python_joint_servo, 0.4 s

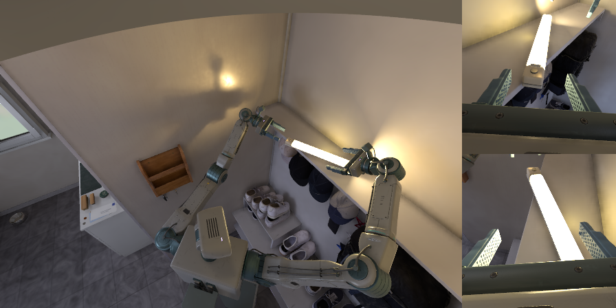R joints 6 137 76 6 74 -74, 517 -460 1733, 55 66 -51, 82 -53 20, 110. L joints 101 -19 32 -103 94 -47, 666 -193 1696, -21 -94 -27, -97 22 0, 75. Torso joints 930. Camera -187 -228 2445, 64 24 -73, 29 -96 -6
right.servo_j([0.098, 2.389, 1.324, 0.106, 1.290, -1.289])
right.gripper.move(0.110)
left.servo_j([1.767, -0.329, 0.564, -1.792, 1.644, -0.814])
left.gripper.move(0.075)
torso.move(0.930)

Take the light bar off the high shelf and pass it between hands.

right.servo_j([-0.084, 2.390, 1.084, 0.079, 1.509, -1.279])
left.servo_j([1.765, -0.329, 0.570, -1.792, 1.646, -0.811])
